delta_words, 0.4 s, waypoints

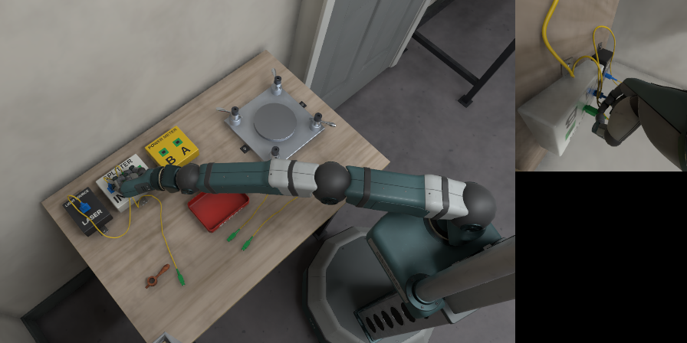R -316 1130 510, -61 42 67, -74 -1 -67, 0, tips 16 37 106, 19 52 108, 7 45 63. Base. Camera 1199, 6 91 42, 100 -6 0

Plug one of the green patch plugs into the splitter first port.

R right 1 down 14 away 1 tipright 1 open 1t502507496i502492496m500500501 B500500500
